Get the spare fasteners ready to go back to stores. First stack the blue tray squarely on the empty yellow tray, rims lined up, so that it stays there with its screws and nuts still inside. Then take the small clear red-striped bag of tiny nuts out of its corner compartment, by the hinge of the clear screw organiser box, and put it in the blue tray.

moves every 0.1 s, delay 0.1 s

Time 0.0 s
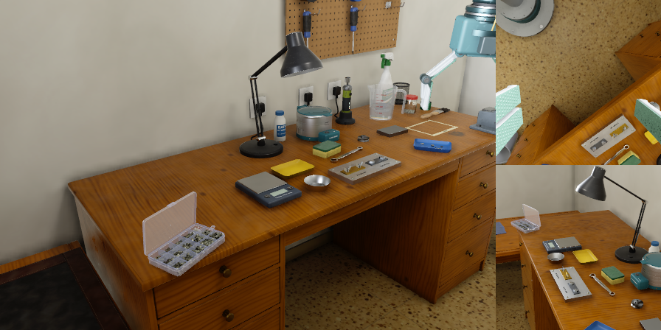C523 R624574495495600506401495512164e706410388

hold
R501501504500502500500
R503503509500506501500
R505505515500511502500
R506505519500514502500
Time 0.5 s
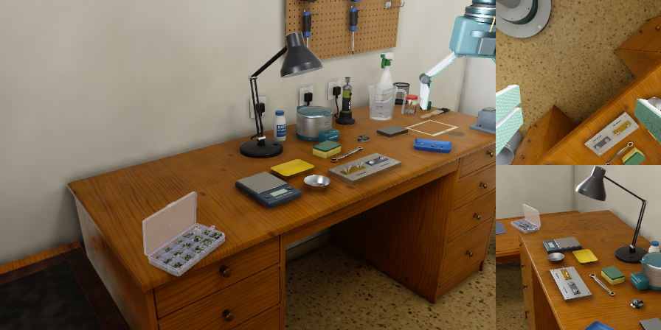C523 R625575498495600506402493518164e705410389

R507506523500516502500
R508507524501518502500
R508507523501518503500
R507507522501518503500
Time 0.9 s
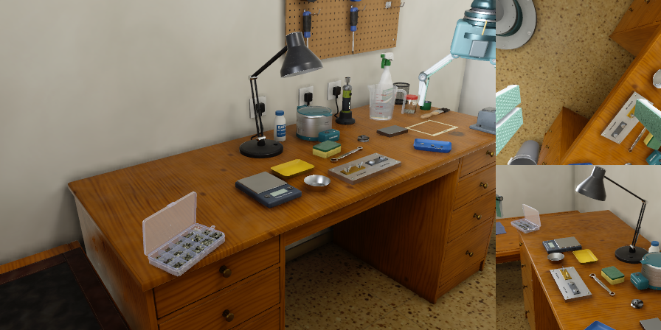C523 R628578508492599508410490543164e703411395

R507507523501518502500
R507507522501518502500
R507506522501518502500
R507506522501518502500
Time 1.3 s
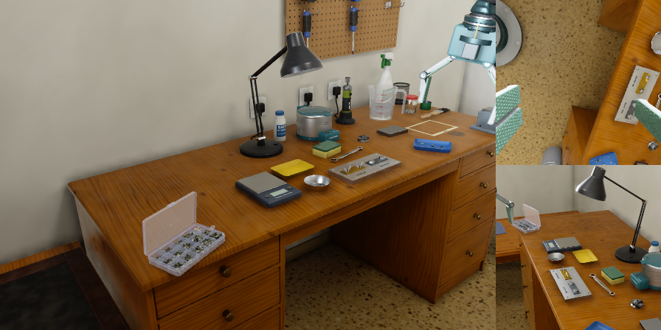C523 R631581518490599510426486566164e700412401

R507507521501517502500
R507507521501517502500
R507506522501518502500
R507506522501518502500
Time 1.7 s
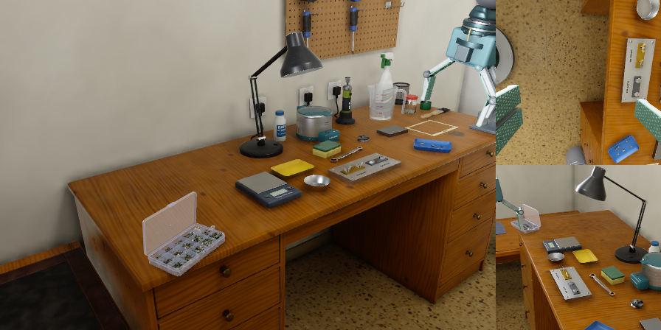C523 R634584527489599513448483584164e698413408

R507507522501518502500
R507507522501518502500
R507507523501517503500
R508508523501517503500
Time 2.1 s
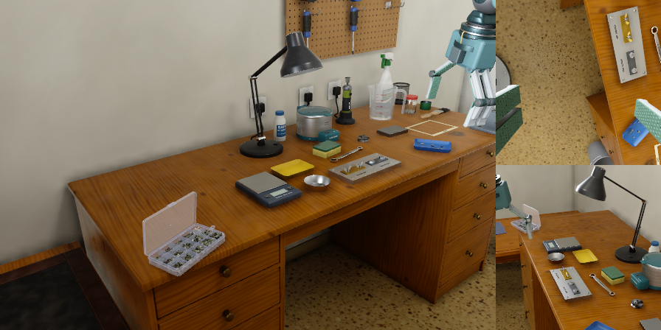C523 R637587537490598516474482595164e696415415

R509508523501518502500
R507508524501518502500
R507508524501518503500
R508509524501518503500
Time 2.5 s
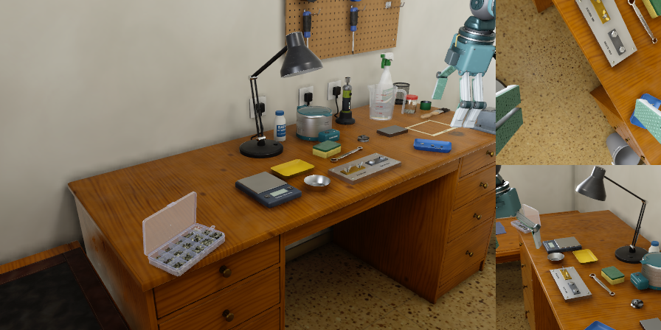C523 R640591548490598519502481598164e695417423

R508509524502517502500
R508509524502517502500
R508510523502518503500
R508511524502518503500
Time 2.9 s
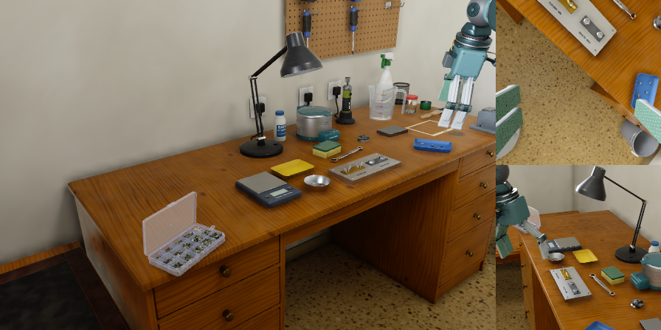C523 R644595559491597523529480594164e693420431

R508510524501517503500
R508510524501517503500
R507510524502518503500
R507510523502518503500
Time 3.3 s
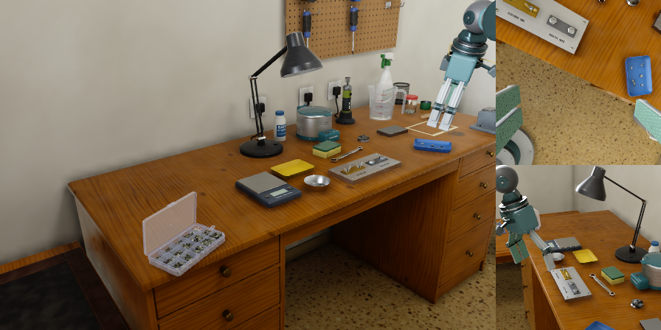C523 R647600569493596526554482582164e692424439

R508511523502518503500
R508511523502518503500
R507511523502517503500
R507511522502517503500
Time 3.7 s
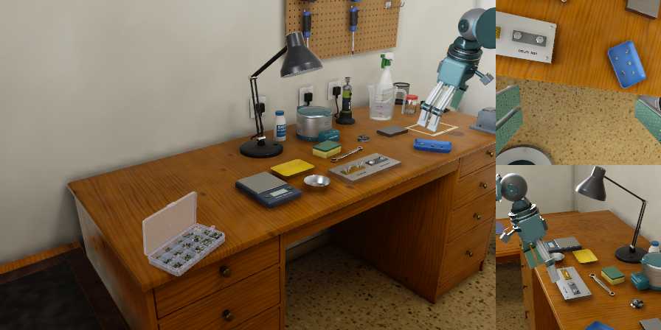C523 R650604580495595530576484563164e690429447

R507511522503517502500
R507510522503518502500
R507511522502518503500
R508511521502517503500
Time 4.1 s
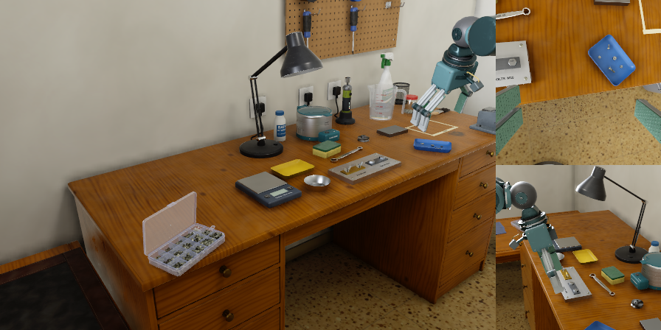C523 R653609590500594533591486539164e689433455

R508511522502517503500
R507511522502518503500
R507512522502518503500
R508511522503517503500
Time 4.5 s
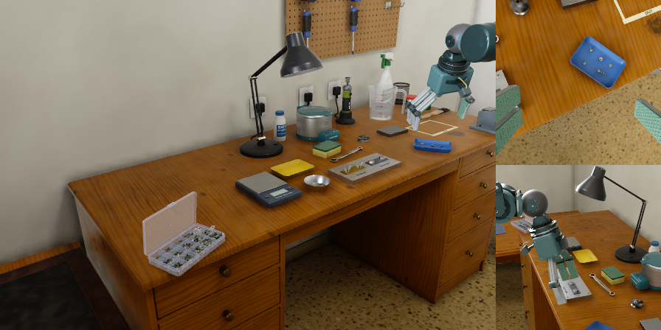C523 R656614600504594535599491513164e687439463

R508511523503517503500
R508512524502517503500
R507512523502517503500
R507511522502516503500
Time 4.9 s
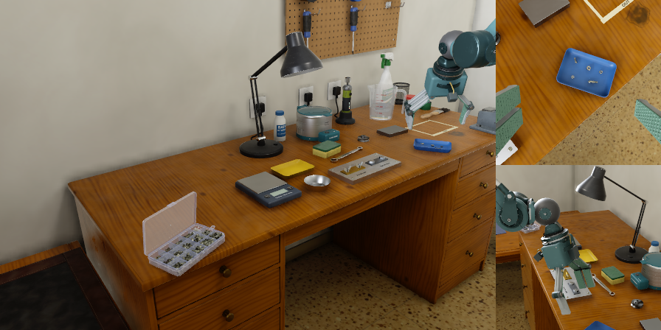C523 R660620610509593535599496486164e686446471

R506509518502513502500
R505507514502509501500
R502503508501505501500
R501501503
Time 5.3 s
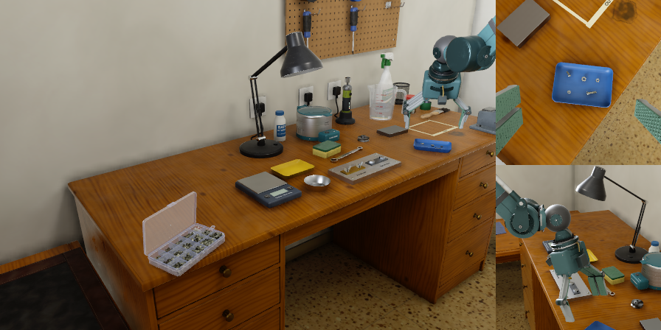C523 R662623617512593535595500468164e685452478

hold
hold
R501502501501500500488
R503508504501502500500
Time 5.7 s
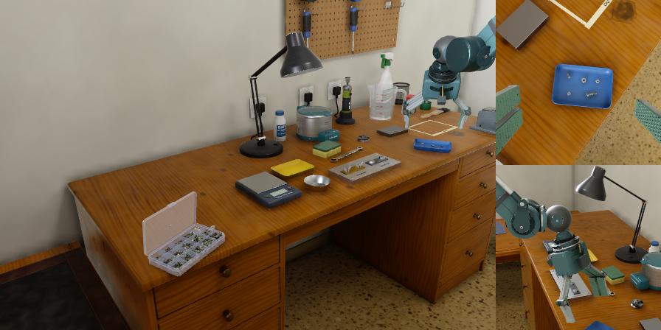C523 R662623618512593535595500468164e685452478

R507515508500503500500
R509521512500504500500
R510525514500504500500
R509525513500503500500
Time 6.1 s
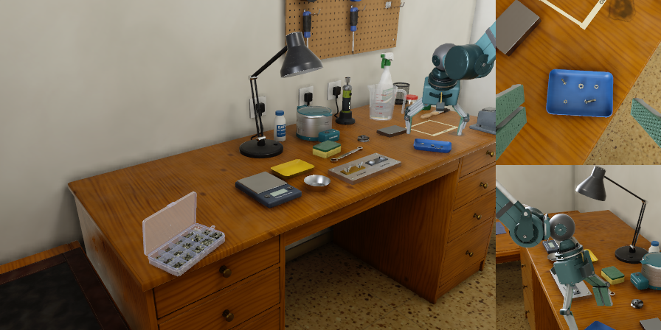C523 R665631622514593535593500463152e685457483

R507523510500502500500
R504519508
R503515507
R502508503
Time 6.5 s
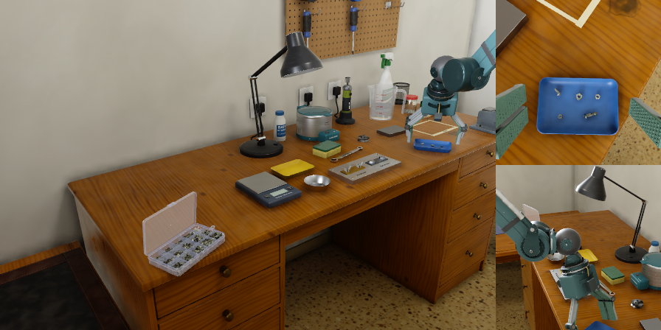C523 R668641626515593535592500460152e685465490

hold
hold
R500500500500500500471
hold
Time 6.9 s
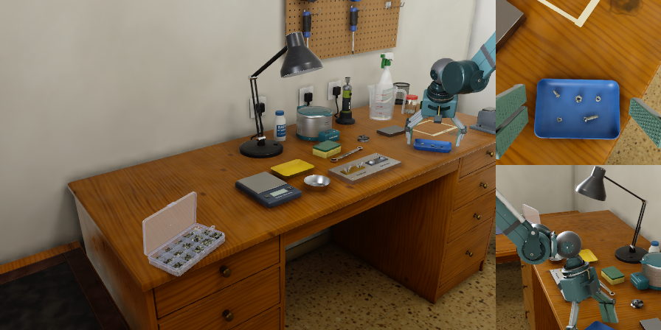C523 R668642627515593535592500460152e685467491

hold
hold
hold
hold
hold
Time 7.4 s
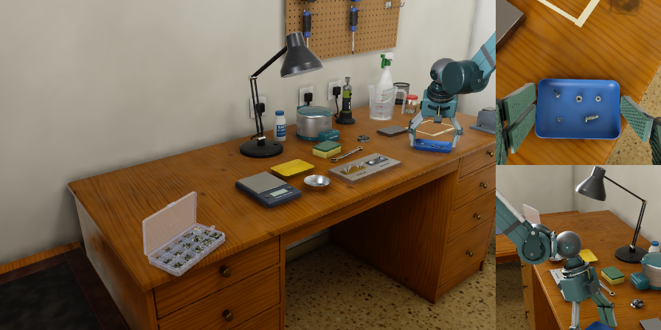C523 R668642627515593535592500460129e685467491

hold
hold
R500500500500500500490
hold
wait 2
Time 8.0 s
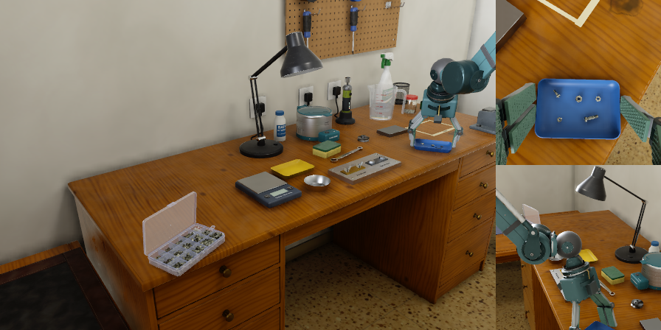C523 R668642627515593535592500460129e685467491

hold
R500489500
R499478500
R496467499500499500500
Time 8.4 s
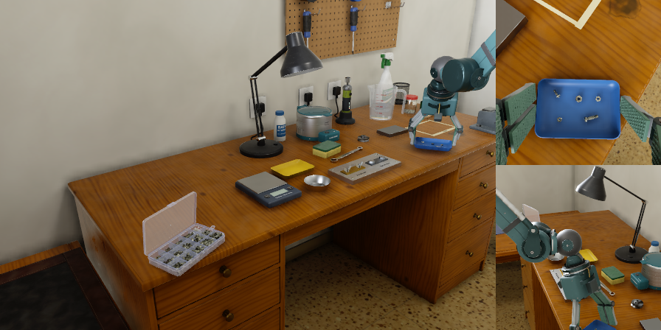C523 R668639627515593535592500460129e685466491

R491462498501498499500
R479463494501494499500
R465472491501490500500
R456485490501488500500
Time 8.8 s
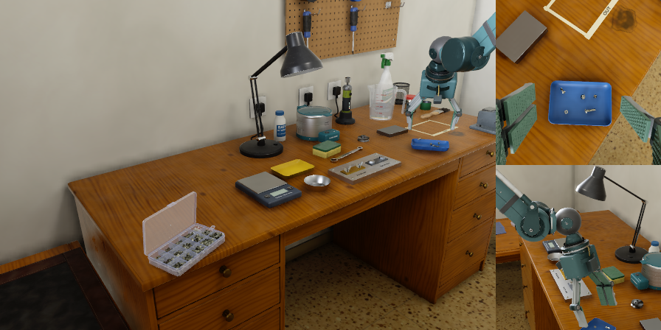C523 R661623625513593535594500467130e685457483

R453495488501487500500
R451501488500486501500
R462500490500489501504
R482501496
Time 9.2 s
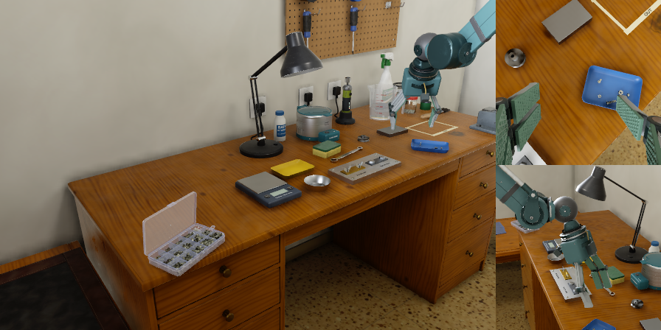C523 R641620619507592538599499485119e678453477

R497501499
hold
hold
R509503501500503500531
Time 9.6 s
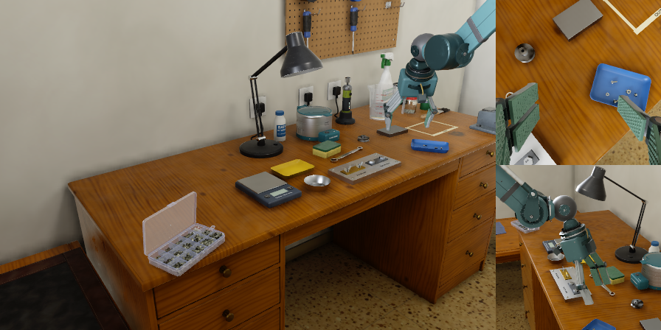C523 R639621619505592538599499487123e677453477

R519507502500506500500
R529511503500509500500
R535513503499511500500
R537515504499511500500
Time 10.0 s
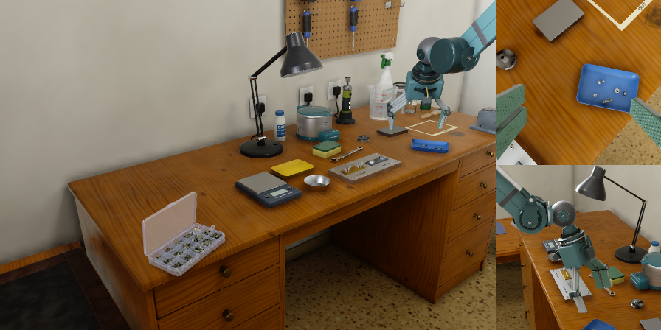C523 R649624620509592537597500477154e679454479

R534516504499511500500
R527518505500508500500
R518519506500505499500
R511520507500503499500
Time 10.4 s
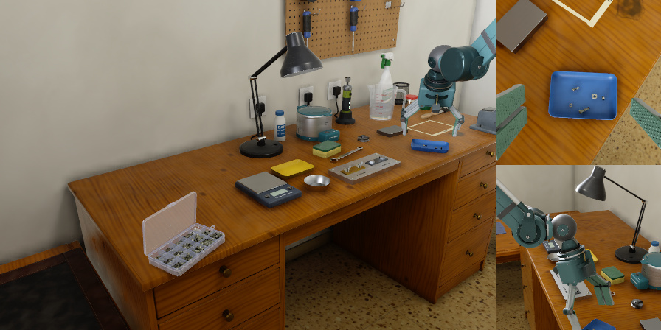C523 R662632622513593536593501464154e683458484

R508521508
R505519508
R502516506
R501509503
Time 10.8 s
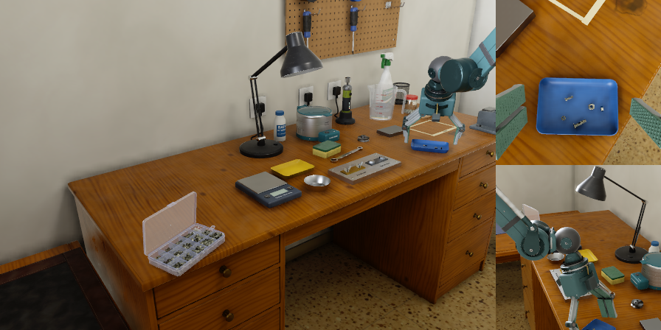C523 R665641626514593535593500462154e684465490

R500503501499501500500
hold
R500500500500500500468
R500500500
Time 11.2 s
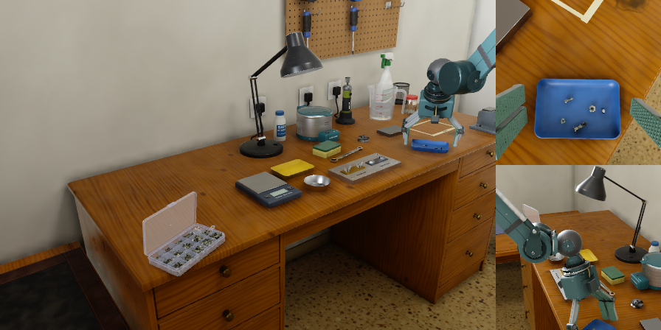C523 R665642626514593534592500461154e683467491

hold
hold
hold
hold
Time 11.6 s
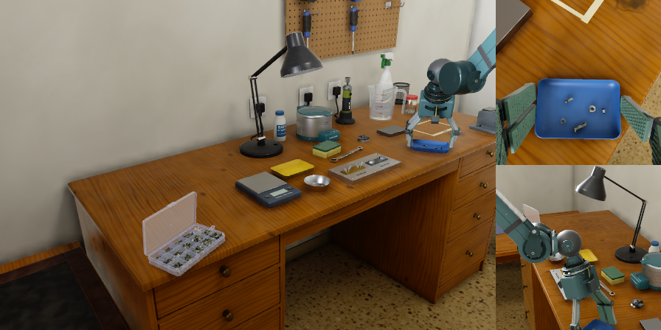C523 R665642626514593535592500462129e683467491

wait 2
R500489500500500500490
R499476500
R495463498500499500500
R488459497500496500500
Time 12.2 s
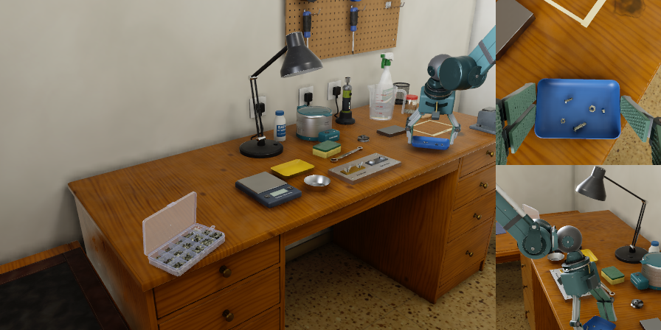C523 R665637626514593534592500462129e684464489

R474463493501492500500
R460476490501489500500
R452488488501487500500
R449496487501486500500
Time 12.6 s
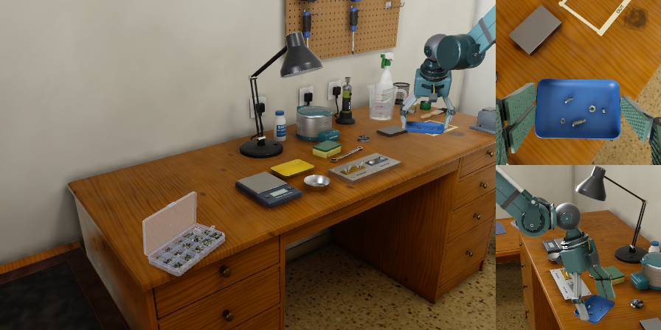C523 R654622623511593535596499472129e682455480

R448501487500485501500
R447501487500485501500
R448501487500484501500
R448500486499484501500
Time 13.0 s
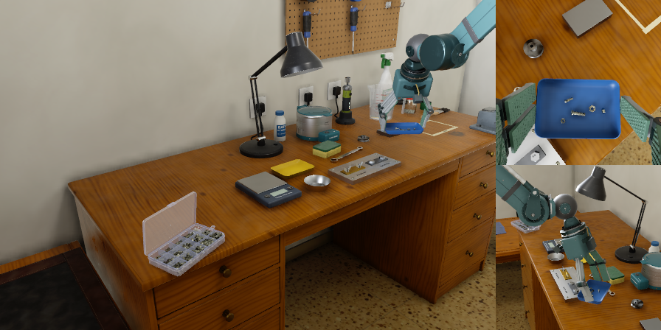C523 R632621617504592538600499493129e674454476

R449500486499485502500
R448501487499485502500
R448501487500484501500
R448501487500484501500
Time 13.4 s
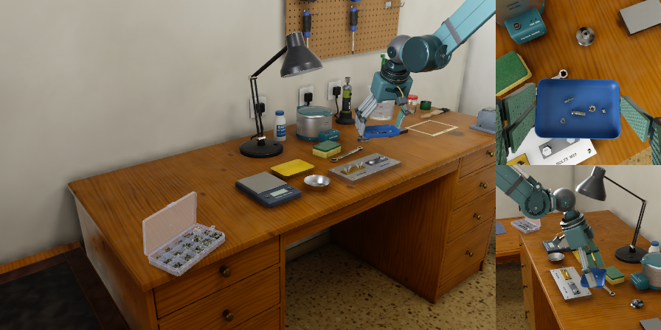C523 R609621610495593537599499517129e667454473

R448500487500485502500
R448501487499485502500
R451500487499486501500
R456500489500487501500
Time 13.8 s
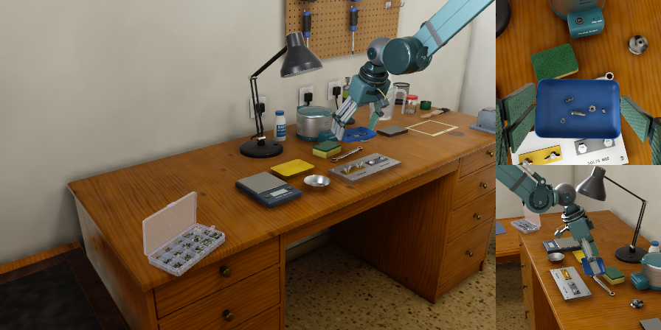C523 R586621604487593535592499539129e659456471

R465500491500490502500
R476501494500493502500
R488500497
hold
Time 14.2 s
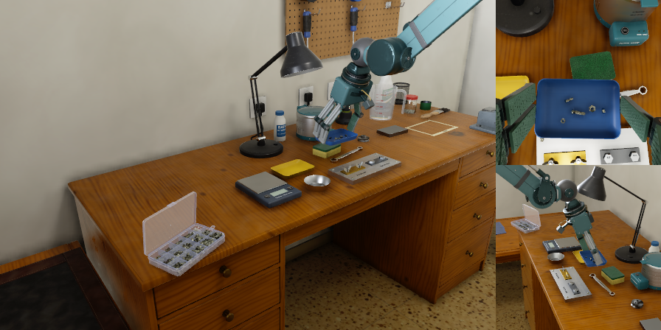C523 R570621600482593532585499552129e653458470

R501500501
hold
R500500500
hold
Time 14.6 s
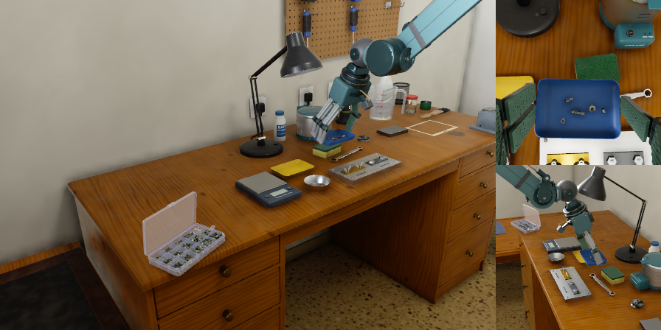C523 R569621600480593532585500553129e653459470

R496501496500499500500
R488503490
R479504483500499500500
R471505476500499499500
